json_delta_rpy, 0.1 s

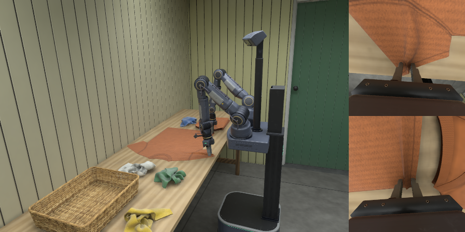R 385 -234 814, 1 0 -100, 1 -100 0, 23. L 271 217 815, -14 0 -99, 1 -100 0, 20. Base. Camera -230 1870 1612, 41 -87 -28, -91 -41 -5

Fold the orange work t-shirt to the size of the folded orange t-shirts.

{"right": {"position": {"x": 0.5, "y": 2.0, "z": 0.9}, "grip": 0.13}, "left": {"position": {"x": -0.6, "y": -1.8, "z": 0.3}, "grip": 0.14}}
